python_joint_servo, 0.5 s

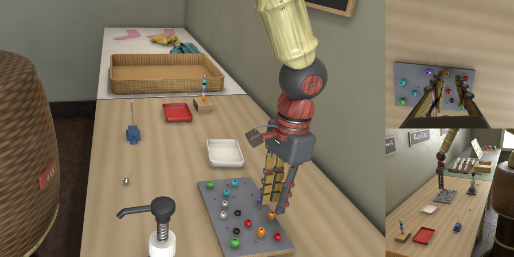R joints -7 47 29 76 -1 28 -15, 654 78 77, 0 -1 -100, 40 -92 1, 26. Torso joints 411. Camera 471 -476 531, -1 88 -47, 100 4 5
arm.servo_j([-0.127, 0.826, 0.511, 1.318, -0.016, 0.482, -0.266])
arm.gripper.move(0.026)
torso.move(0.411)

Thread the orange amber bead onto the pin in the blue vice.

arm.servo_j([-0.126, 0.827, 0.513, 1.319, -0.015, 0.474, -0.278])
